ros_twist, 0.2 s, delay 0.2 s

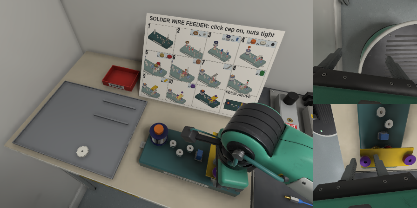R 422 -289 968, 0 1 -100, 100 4 0, 43. L 185 246 433, 16 -1 -99, -20 -98 -2, 110. Camera 262 -185 1434, 58 16 -80, 22 -97 -3

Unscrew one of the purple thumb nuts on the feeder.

right_twist: {linear: {x: 0.003, y: 0.001, z: 0.000}, angular: {x: 0.03, y: 0.00, z: 0.00}}
right_gripper: {position: 0.002}
left_twist: {linear: {x: 0.000, y: 0.000, z: 0.000}, angular: {x: 0.00, y: 0.00, z: 0.00}}
left_gripper: {position: 0.110}
